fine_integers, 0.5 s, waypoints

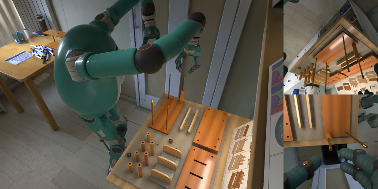R 482 -111 247, -6 5 -100, -90 43 7, 26, tips 0 -22 145, 12 21 146, -12 21 146. L 328 34 250, 12 -48 -87, 98 20 3, 126, tips 0 75 145, 12 -74 147, -12 -74 147. Base. Camera 323 -867 753, -6 75 -66, 100 4 -5
48176,-11074,24658,16558,-26397,-1067,2575,0,-2168,14521,1152,2100,14618,-1151,2133,14614,32805,3381,24956,17107,20749,-4279,12610,0,7514,14545,1151,-7403,14656,-1152,-7404,14655,0,0,0

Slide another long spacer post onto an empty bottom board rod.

43663,-19743,27334,16572,-26449,-958,2599,0,-2224,14516,1151,2172,14662,-1151,2117,14616,32798,3378,24982,17131,20743,-4271,12610,0,7514,14544,1152,-7403,14656,-1151,-7404,14655,-10,13,-3
